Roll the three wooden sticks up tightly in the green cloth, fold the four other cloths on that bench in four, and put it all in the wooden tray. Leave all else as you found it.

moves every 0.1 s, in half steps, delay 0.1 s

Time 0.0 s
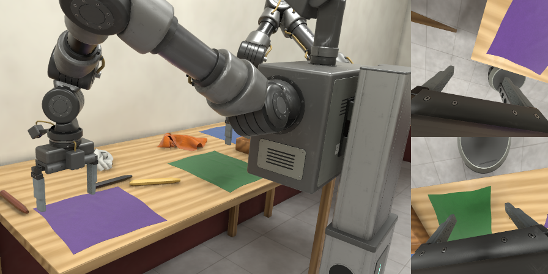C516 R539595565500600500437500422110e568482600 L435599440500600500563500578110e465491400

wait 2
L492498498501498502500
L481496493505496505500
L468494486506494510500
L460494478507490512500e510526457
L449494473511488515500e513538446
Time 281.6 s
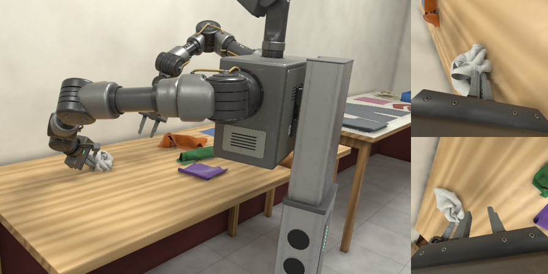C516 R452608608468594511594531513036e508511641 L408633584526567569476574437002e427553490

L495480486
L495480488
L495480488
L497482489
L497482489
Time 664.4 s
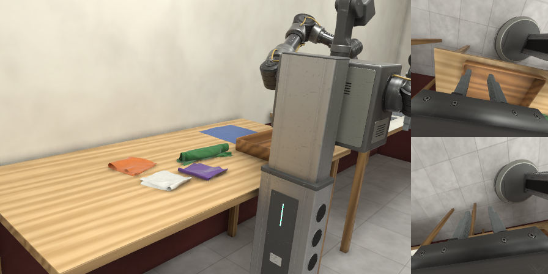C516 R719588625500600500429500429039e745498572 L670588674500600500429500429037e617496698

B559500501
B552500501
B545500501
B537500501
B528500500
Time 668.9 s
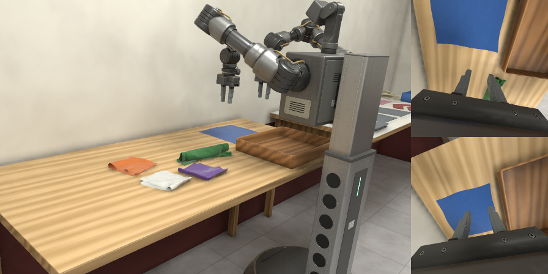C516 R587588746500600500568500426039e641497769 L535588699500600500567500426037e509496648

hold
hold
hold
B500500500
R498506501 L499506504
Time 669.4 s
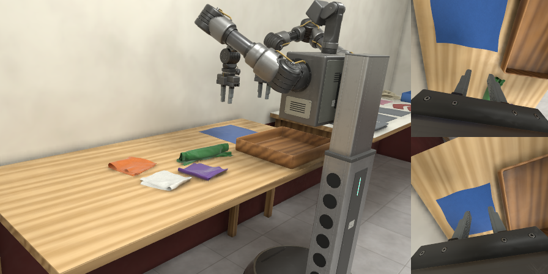C516 R587588746500600500568500426039e641498769 L536588699500600500567500426037e509496648

R495516505 L500516508
R489532512500498500500 L502532517500498500500
R482546516500496500500 L500546525500496500500
R475558519 L498558533500496500500
R472564522500496500500 L498566534500496500500
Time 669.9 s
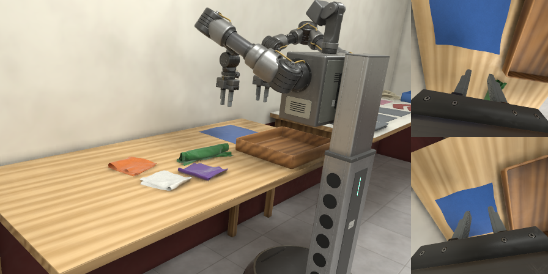C516 R585594748500600500568500427039e639502770 L536594702500600500568500427037e509500652

R472568522500496500500 L499568537500496500500
R472570522500496500500 L501568537502496500500
R474570522500496500500e469546499 L501568537502496500500e512548542
R473568524 L499570537500496500500e515548541
R472568524501496502500 L499570537500496500500e515550539
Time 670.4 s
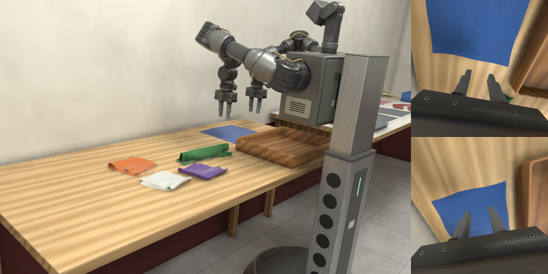C516 R578611754501600500571499429039e631514771 L535611711500600500571500429037e511513663

R472568522502496500500 L499568537502496500500
R475566519500496500500 L500564535502496500500
R480560516 L498560526
R487550511 L500550518
R494540507502498500500 L500540508
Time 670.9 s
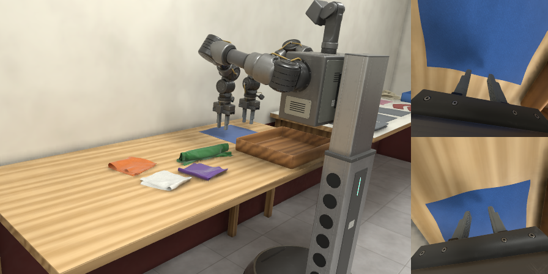C516 R572628759501600499573499432039e623527770 L535628720500600500573499432037e515526672

R498528501 L501528502
R500518498 L500518500500498500500
R500510498 L500510500
R500504500 L500504500
R500506500 L500506500
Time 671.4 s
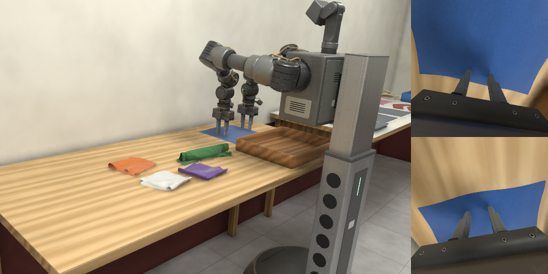C516 R571635760501600500574500432039e622532769 L535635721500600500573500432037e515532673

R500508500 L500510500
R500512500 L500512500
R500512500 L500512498
R500512500 L500510498
R500508500 L500508500
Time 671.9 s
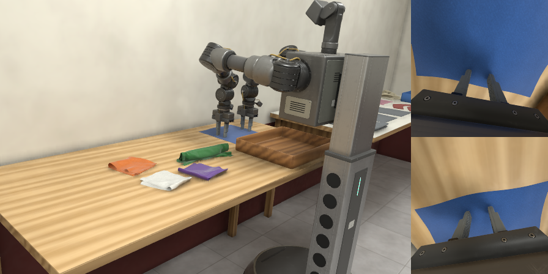C516 R571637760500600500574500432039e621534769 L535637721500600500573500432037e516533674

R500506500 L500506500
R500506500500500500497
L500506500500500500500
R500506500500500500493 L500506500500500500495
hold
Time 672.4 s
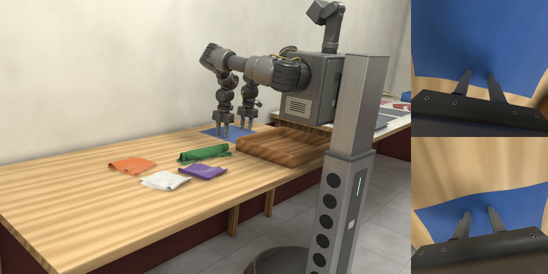C516 R571638760500600500574500432036e621534769 L535638721500600500573500432037e516534674

hold
hold
R500506500500500500495 L500506502500500500494
hold
R500506500500500500494 L500506502500500500494
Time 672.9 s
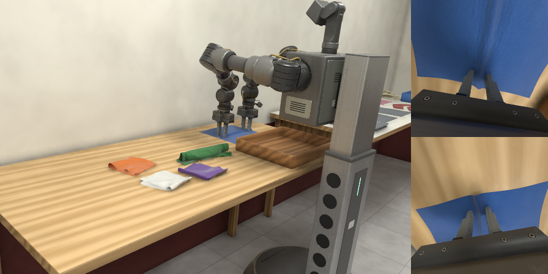C516 R571638760500600500574500432027e621534769 L535638721500600500573500432027e516534674

hold
R500506502500500500494 L500506500500500500494
hold
hold
R500506502500500500494 L498506501500500500495
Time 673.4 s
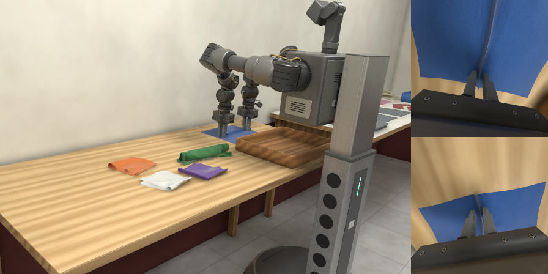C516 R571638760500600500574500432016e621534769 L535638721500600500573500432015e516534674

hold
R500506500500500500497 L498506500500500500497
hold
R500506502500500500495 L500506500500500500495
hold
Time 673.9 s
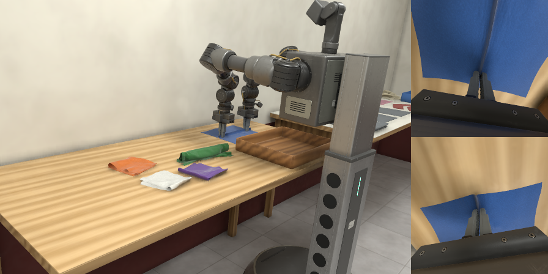C516 R571638760500600500574500432005e621534769 L535638721500600500573500432006e516534674

hold
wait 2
R500504502 L498504501
R500502502 L498502501
R500500502 L498500500
L500500500
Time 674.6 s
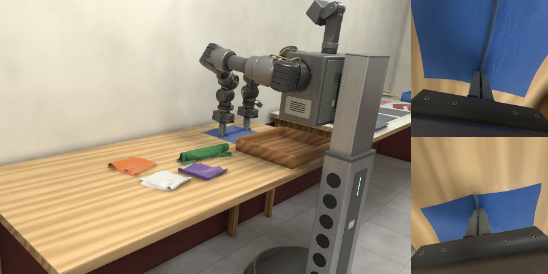C516 R571638760500600500574500432002e622534769 L535638721500600500573500432002e516534674

R500498500 L500498500
hold
L500498500
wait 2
R500494500 L500494500
R500488500 L500488500
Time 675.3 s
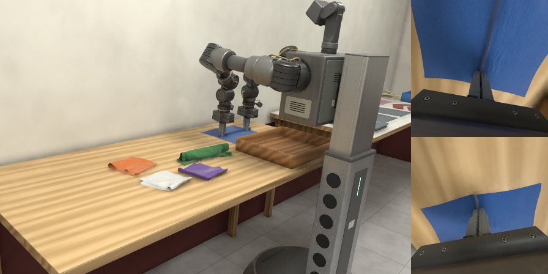C516 R571637760500600500574500432002e622534769 L535637721500600500573500432002e516534674

R500478502 L498478501e500480498
R498468501 L498468501e501470496
R497458503e501468496 L498458501
R497452503e501458494 L497452503
R497450503e503458495 L495450503
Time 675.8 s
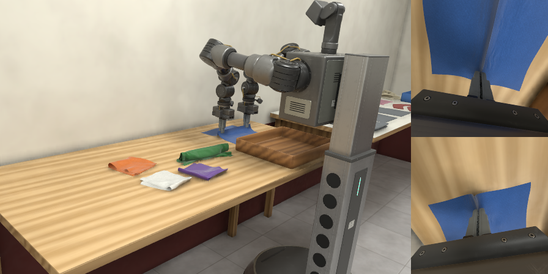C516 R570631760500600500574500432002e622529769 L535631722499600500573501432002e516528673

R495450503e505468497 L495452503
R495450503e507470498 L497452503
R497452505e505468495 L497450505
R494452507 L492450506
R490452508 L489452510
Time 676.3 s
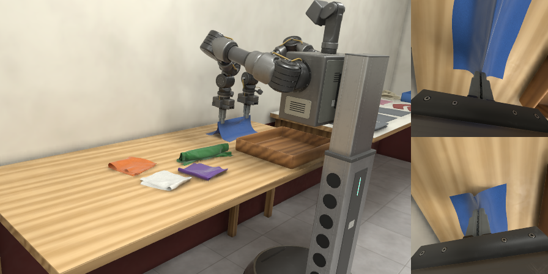C516 R569619761500600500574500432002e624520768 L534619723500600500573500432002e516520671

R487454511 L487454511
R484456515 L484456515
R481458518 L481458518
R478460521 L478460521
R473466524 L474466522
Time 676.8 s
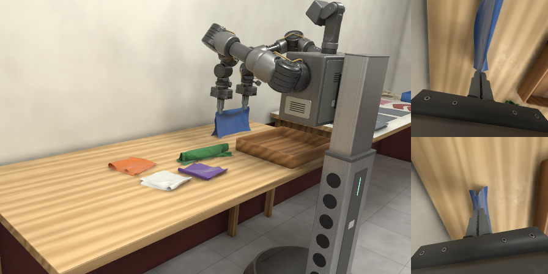C516 R566607764500600500574500432002e623514766 L530607726500600500573500432002e518513670

R471472526 L471472526
R468478529 L468480531
R465484533 L465484533
R465492533 L468490531
R468496529 L469496527
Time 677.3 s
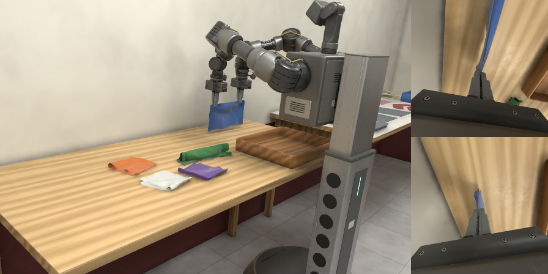C516 R558600771500600500574500432002e617512760 L523600733500600500573500432002e522511673

R475498525 L473498524
R481498518 L479498520
R487498511 L486498513
R492498508 L492500506
hold
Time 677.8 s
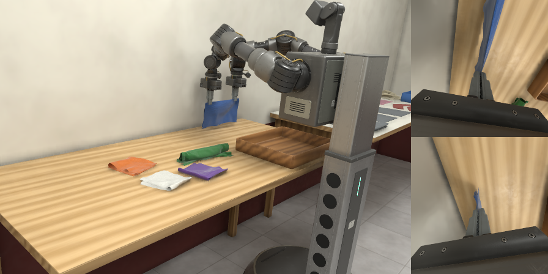C516 R552599777500600500574500432002e611515755 L517599739500600500573500432002e527513678

hold
hold
hold
R500500500
hold
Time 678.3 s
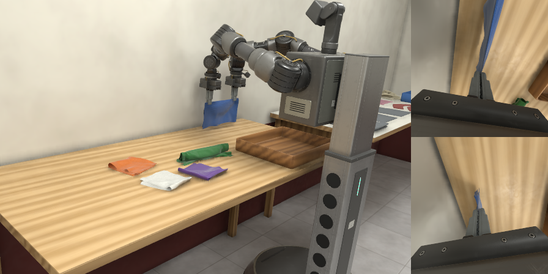C516 R552599777500600500574500432002e610516755 L516599739500600500573500432002e527514678

hold
hold
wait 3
R502504499 L502504499
R505510497 L505510497
R508520492501500502500 L508518494501500502500
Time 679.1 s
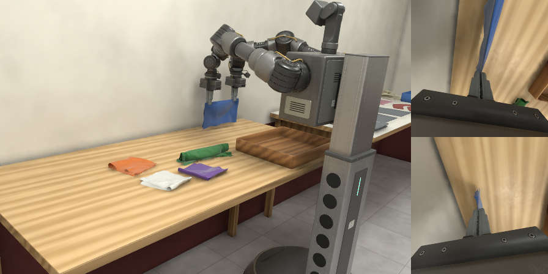C516 R552600777500600500574500432002e610516755 L516600739500600500573500432002e527514678

R511526488503500505500 L511526490505500503500e479500485
R518532484505500505500 L516532483507500506500
R523532481506500508500e537498534 L520532478506500508500
R524530477508500508500 L525530475508500508500
R527526476510500511500 L527526476510500509500
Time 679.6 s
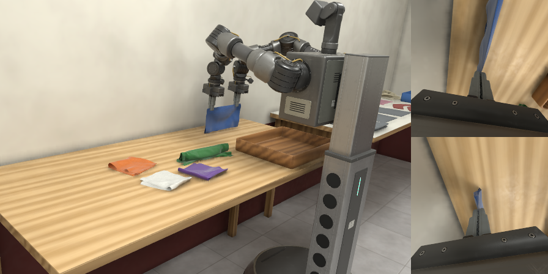C516 R556607774495600504573506432002e616517761 L520607735495600504573507432002e522514675

R527526474510500511500 L529526474510500509500
R527526474508500510500 L529526474508500510500
R529526474508500510500 L527528474508500510500
R527526474508500510500 L527526476508500508500
R527528474508500508500 L527528476508500508500
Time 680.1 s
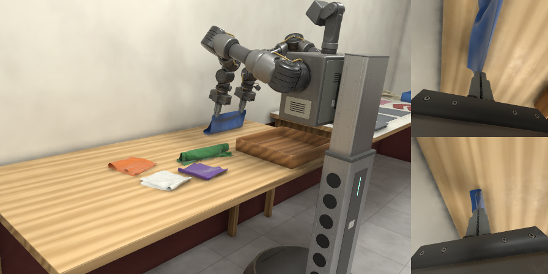C516 R563614767486598512572519433002e625517768 L527614729486598512572518433002e517516670

R527528476508500508500 L527528476508500508500
R527528476508500508500 L525530475508500510500
R527530476508500508500 L527528476508500510500e506510510
R527530476508500508500 L527528476508500508500e509510513
R527530476508500508500 L527528476508502508500
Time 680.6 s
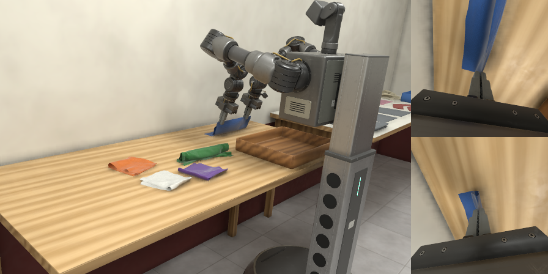C516 R569621761479596520570529435002e629521772 L534621723479596520570529435002e516519671

R527530476506500508500 L525532473506502508500
R526530478506500508500 L525532475506500508500
R526530478506500508500e490518498 L526530478506498508500
R526530478507500506500e490518498 L526528478506500508500
R524526477507500506500e485520494 L525528475506500508500
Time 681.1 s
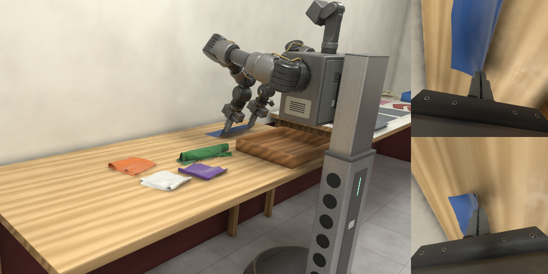C516 R576629755472593525568538437002e629526773 L540629717472593526568538437002e519524675

R524524477507500506500 L522524477507500506500
R519518480505500505500 L519518482505500505500
R516514485503500505500 L516514485
R511510490 L511510488501500502500
R508506494502500500500 L508506494
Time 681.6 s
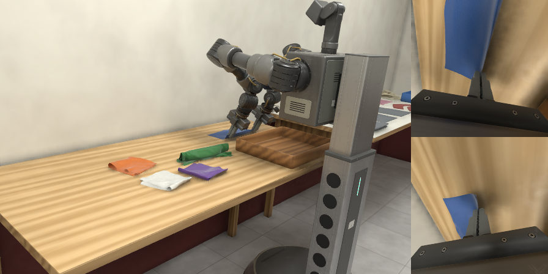C516 R581634751468590529566543439002e626531772 L545634712468590529566543439002e524529680

R503502497
hold
hold
hold
R500498500500500500516 L500498500500500500516
R500496500 L500496498
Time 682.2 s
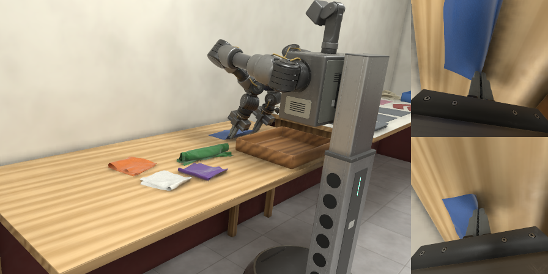C516 R582635750468590530566544439002e625532772 L546634712468590530566544439002e525530681

R500498500 L500498498
hold
R500498498 L500498500
R502490499 L502492499
R503482497 L503482497
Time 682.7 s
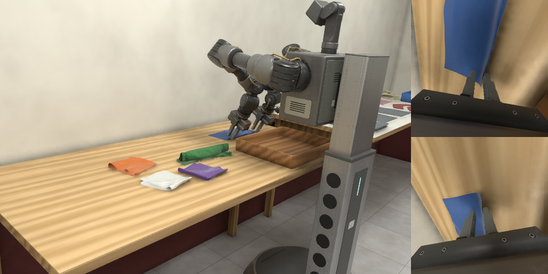C516 R582634750468590530566544439018e625531772 L546634711468590530566544439018e525530681

R505476495 L505474495
R505474495 L503476497
R503472497 L503482497
R501462494500496498500 L503476497
R500450492499490496505 L503466495
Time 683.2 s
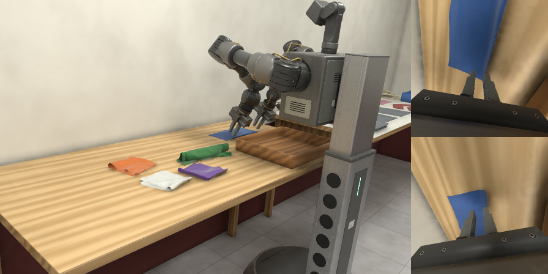C516 R583628749468590530566544439018e626527771 L547629710468590530566544439018e525525680

R492454492498480491500 L503456488e500456490
R483466494497470489509 L498454483499500498503e491452479
R474482496497464487500 L486458480498500493500e468454461
R472490497497464485503 L477462478497500489505
R470496497497464485500e497490495 L468468472497502489500
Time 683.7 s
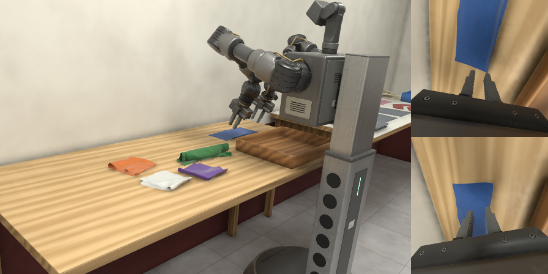C516 R579619747471593521582536455030e630519772 L546618707471591529567541438023e523515676

R470496497497464485504 L466472469497502487500
R472494497497464485500 L466474469497502487500
R472494497497464485504 L468474472495502486504
R471496499497464485500 L465472473495502488500
R471496499496464485503 L466472471495500488500
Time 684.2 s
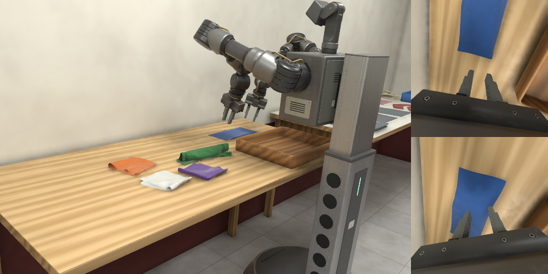C516 R571618747480597510597522486038e627517769 L536610699483595526570530436027e506509655

R472494497496464485500 L466474471495500488500
R472494497497464485504 L466474471497502487504
R472496497497464485500 L466474471497502487500
R472496497497464485504 L466472469495500486500
R472498497497462487500 L466472471495500488500e480488431
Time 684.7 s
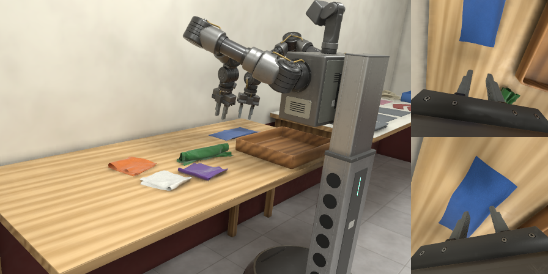C516 R564617746491600502598508517049e619516764 L528603691493597522573520434031e497507635

R474500496499462487500 L466474471495502488504e484488432
R475502492498462489500 L466474471497502489500
R478504490500462492500 L466474471497500487500
R478506488499462496500e470496470 L466472471495500486500
R481510485500460498500 L466472471495502488504
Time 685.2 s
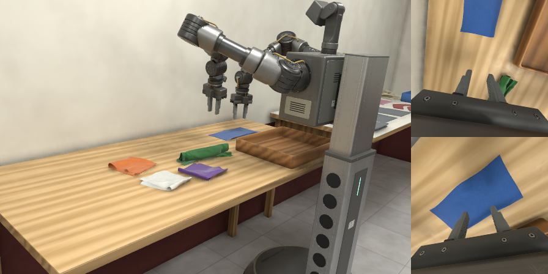C516 R558617744499600500589501546049e612516757 L520597685503598520574511433035e494506621

R485512486500462498500 L469474474497502489500
R489512487500466500500 L471478474497500489500
R488510489500474500500 L477482478496500491500
R492508490500478500500e491510494 L481484483498500493500
R496506493500486500500e494514499 L488488491
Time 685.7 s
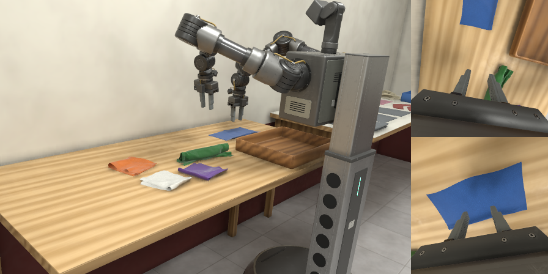C516 R554620741501600500572500569049e607516751 L513592678513598516574502432039e492506609

R497502497500492502500 L493494494499500498500
R498500500 L497498497
R500500500500498500500
hold
hold
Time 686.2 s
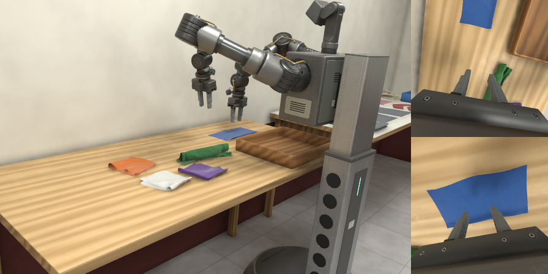C516 R554621740500600500568500573049e606518751 L511590677514598516573500432039e492506607

R500504500
R500512500
R500526502
R499538504500498500500
R499544504
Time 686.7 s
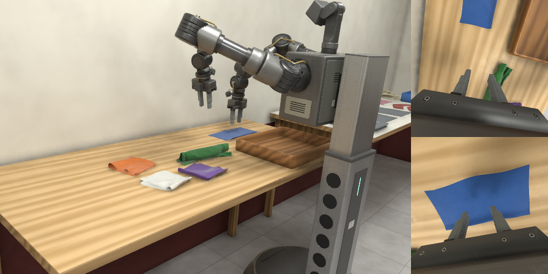C516 R554624741500600500568500573049e605520751 L511590677514598516574500432039e492506607

R500544502e496542507
R500540500e500544510
R502532500e500538508
R500522502500498500500
R500512500
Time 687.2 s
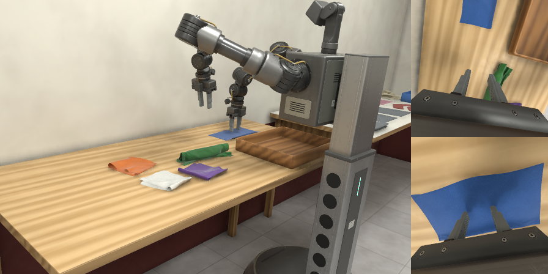C516 R554634741500600500567500574049e604530752 L511591677514598516573500432039e492506607

R500506500
R500504500
R502506500
R502508500
R500508500
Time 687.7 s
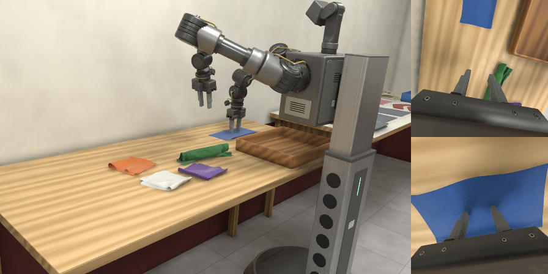C516 R554636741501600500567500575049e604532752 L511591677514598516574500432039e492506607

R500508500
R500510500
R500510500
R500508500
R500510500
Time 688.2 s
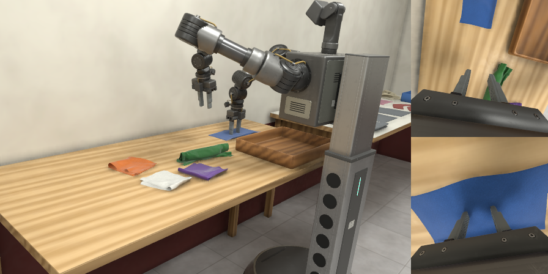C516 R554638741500600500567500575049e604533752 L511590677514598516573500432039e492506607

hold
hold
hold
R500510500500500500495
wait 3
R500510500500500500493
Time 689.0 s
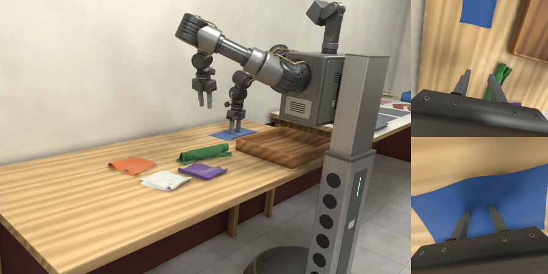C516 R553638741500600500567500575044e604533752 L511590677514598516574500432039e492506607

hold
R502510500500500500494
hold
R502510500500500500494
hold
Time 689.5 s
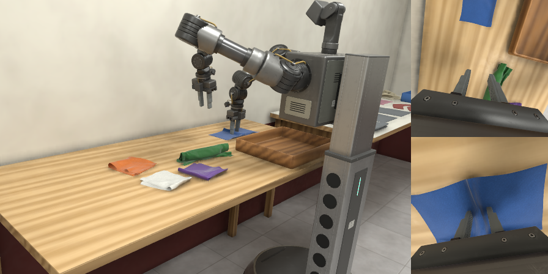C516 R553638741500600500567500575033e604533752 L511590677514598516574500432039e492506607

R502510500500500500494
hold
R500510498499500498493
hold
R500510500500500500494
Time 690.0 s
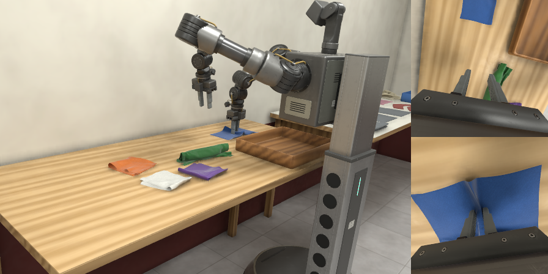C516 R553638741500600500567500575016e604533752 L511590677514598516574500432039e492506607

hold
R502510500500500500495
hold
R502510500500500500494
R502510500500500500494
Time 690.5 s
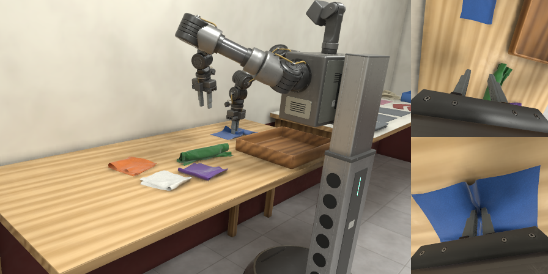C516 R553638741500600500567500574011e604533752 L511590677514598516573500432039e492506607

R500510500498500500495
L500500502
hold
R500508498
R500506498
R500502500
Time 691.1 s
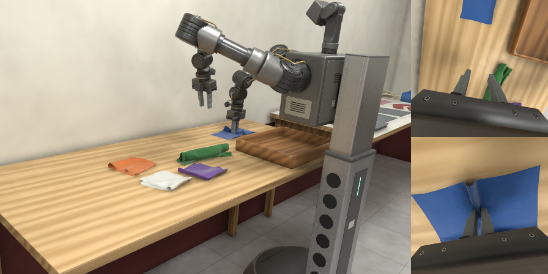C516 R553638741500600500567500574011e604533753 L511590677514598516574500432039e492506607

R502500500
R500498500
R500496498
hold
R500498500
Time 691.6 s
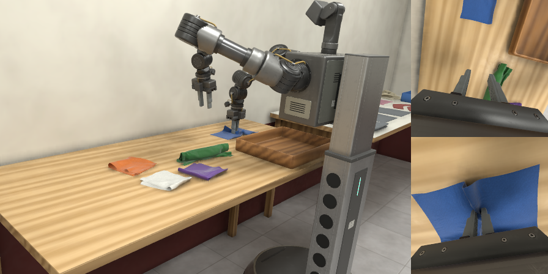C516 R553637741500600500567500574010e604533753 L511590677514598516574500432039e492506607

hold
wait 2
R500498500
R500494500
R500490500
R502486500
